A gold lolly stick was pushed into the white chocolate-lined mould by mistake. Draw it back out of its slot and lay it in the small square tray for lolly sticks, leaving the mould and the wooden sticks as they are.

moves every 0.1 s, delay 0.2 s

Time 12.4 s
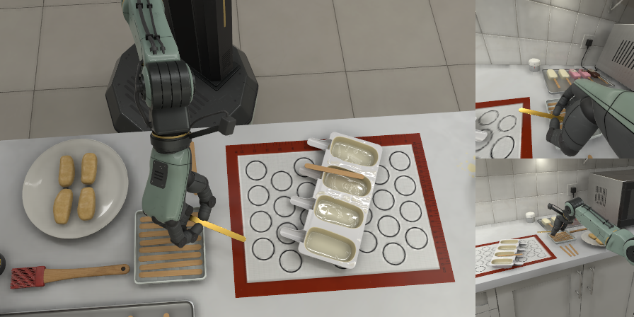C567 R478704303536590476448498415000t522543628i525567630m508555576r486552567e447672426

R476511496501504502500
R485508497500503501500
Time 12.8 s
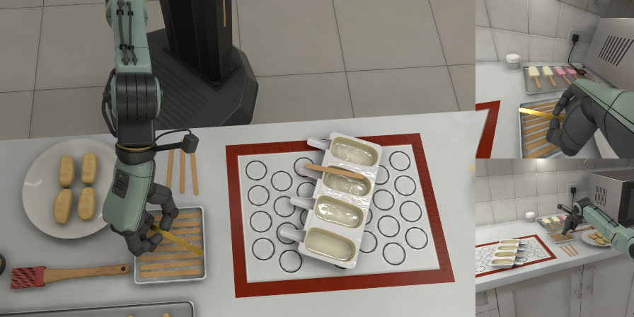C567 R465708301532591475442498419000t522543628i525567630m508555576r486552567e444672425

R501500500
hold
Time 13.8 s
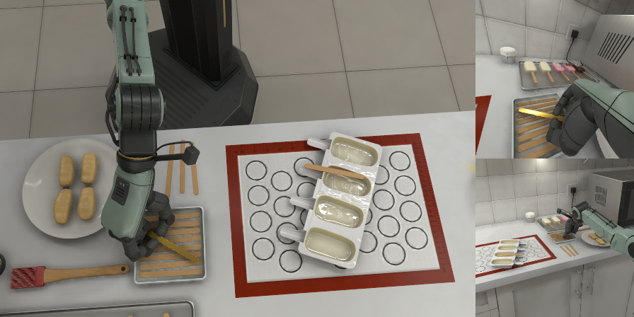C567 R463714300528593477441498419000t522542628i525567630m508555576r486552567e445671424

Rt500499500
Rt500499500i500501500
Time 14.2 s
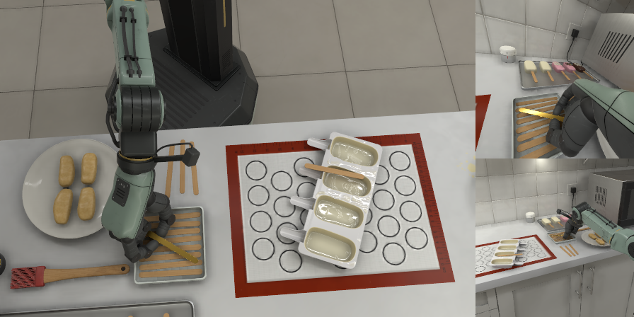C567 R463714300528593476441498419001t522541629i525568631m508555576r486552567e445671424

Rt500496500i499505500m500499502r500499502
Rt500499500m500499506r500498506
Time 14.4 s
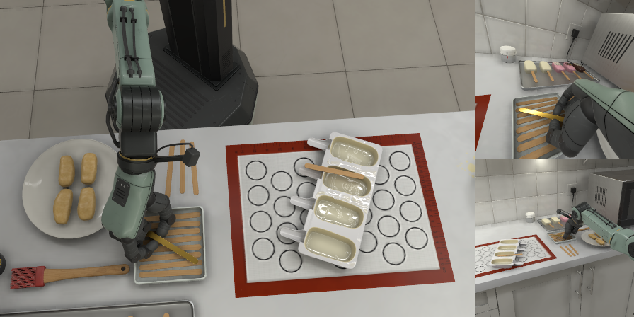C567 R463714300528593476441498419004t522539628i524570631m508555576r486552567e445672424

Rt500502500m500500507
Rt500502500m500500507r500499506
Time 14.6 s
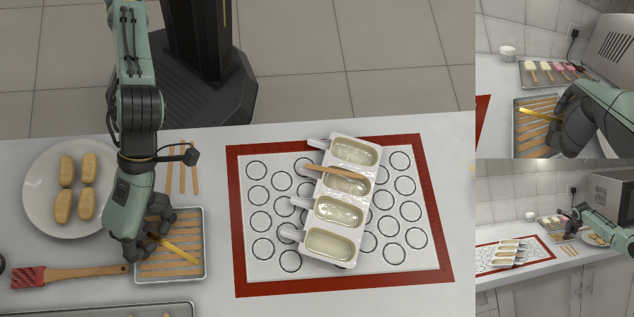C567 R463714300528593476441498419008t522536628i524573630m508554577r487552568e445672424

Rm500500507r500499506
Rm500498505r500499506
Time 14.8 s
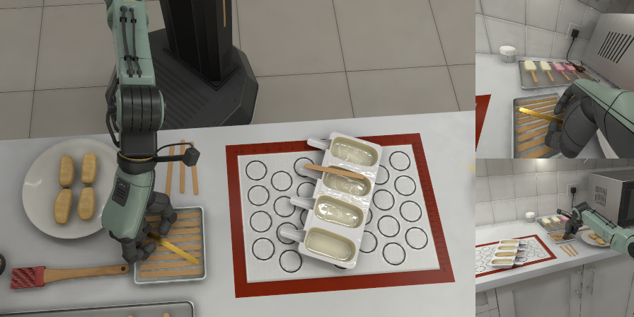C567 R463714300528593476441498419007t522537628i524574631m508554582r487550573e445672424

Rm500499504r500499504
R500498501m500500502r500499502
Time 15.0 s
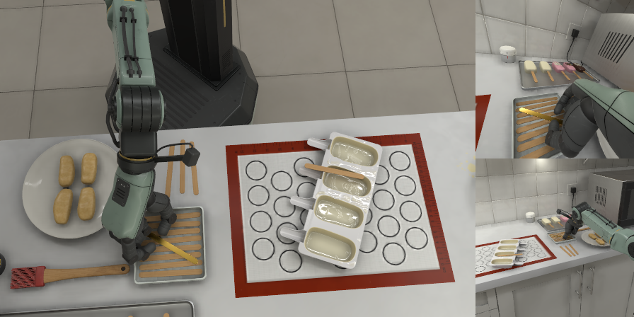C567 R463714300528593476441498419007t522538628i524574631m508553586r487549576e445672424

R500490502500500501500m500500502
R499482504t500498500i500502500
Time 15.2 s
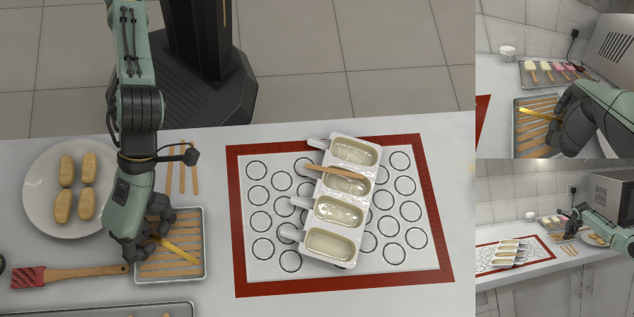C567 R463714300528593476441498419006t522538628i524574631m508552588r487549579e445672424

R498476510t500494501i499506500
R497473518t500491501i499509500
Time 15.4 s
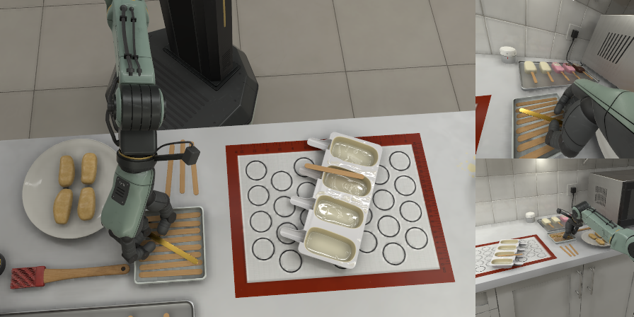C567 R463711300527593476441497419006t522538628i524574631m508552589r487548580e445672425

R495470528t500490500i498511500
R494469534t500491501i499509500
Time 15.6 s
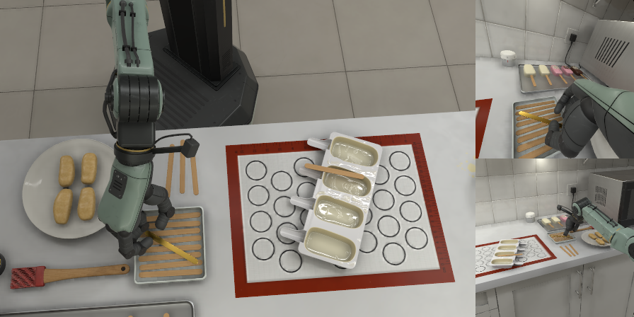C567 R463706303527593476441497420011t522535629i523578631m508552590r487548580e444673427

R494473532501500500500t500493500
R495479526t500496500
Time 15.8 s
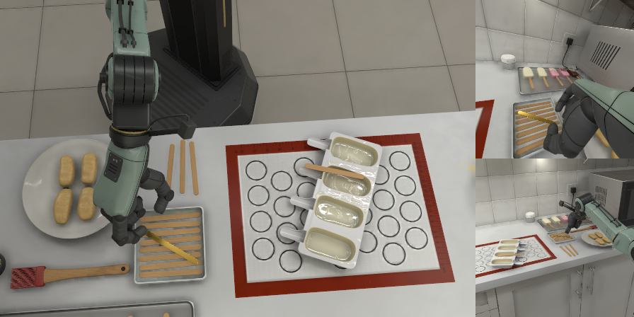C567 R462700308527593476441497420018t522530629i523583631m508552590r487548580e444674429

R497485518
R499490512
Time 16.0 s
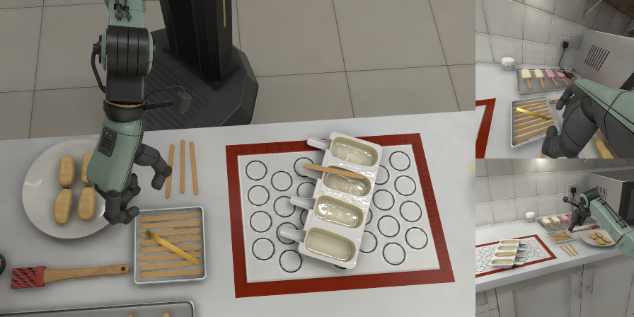C567 R460693316527593476440497420027t522524629i522588631m508552590r487548580e443677435

R500495506
hold
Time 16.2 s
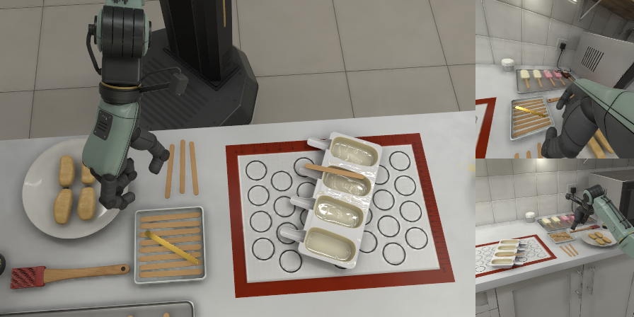C567 R460690320527593476440497420028t522524629i522589631m508552590r487548580e443677436

hold
hold
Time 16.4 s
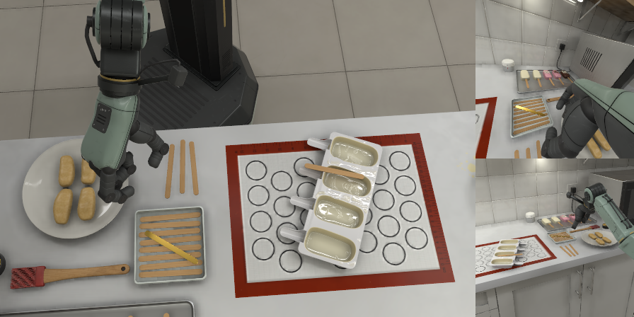C567 R460689321527593476441497420028t522524629i522589631m508552590r487548580e443677436

hold
hold
